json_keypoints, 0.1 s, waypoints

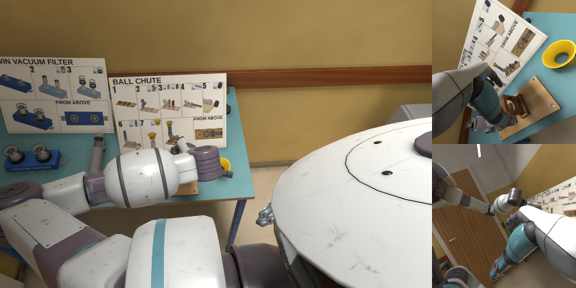R 187 -76 1005, -52 79 -32, 70 61 38, 119, tips 21 -14 152, 30 130 154, 6 130 154. L 501 198 920, 3 47 -88, -100 -1 -4, 59, tips 21 -4 154, 21 -112 155, 9 -54 93. Base. Camera -41 171 1803, 57 -11 -81, -12 -99 5
{"right": {"points": [248.7, -171.1, 1043.5, 138.1, -118.3, 978.5, 235.0, -33.7, 1031.1], "thumb": [21.3, -13.6, 151.9], "index": [29.9, 129.7, 153.6], "middle": [5.8, 130.3, 154.5]}, "left": {"points": [497.0, 142.1, 1025.7, 461.4, 198.0, 918.2, 539.9, 198.6, 921.2], "thumb": [21.4, -4.2, 153.5], "index": [21.3, -112.3, 155.0], "middle": [8.5, -54.2, 93.0]}, "base": [0.0, 0.0, 0.000]}

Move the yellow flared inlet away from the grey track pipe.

{"right": {"points": [248.7, -170.5, 1043.0, 137.7, -117.6, 978.8, 234.9, -33.0, 1031.0], "thumb": [21.2, -13.5, 151.9], "index": [30.0, 129.5, 153.6], "middle": [5.7, 130.2, 154.5]}, "left": {"points": [497.3, 153.5, 1029.1, 464.8, 182.5, 910.6, 542.8, 187.7, 916.5], "thumb": [21.5, -3.9, 153.5], "index": [21.3, -112.6, 155.0], "middle": [8.5, -54.5, 92.1]}, "base": [0.0, -0.2, 0.000]}
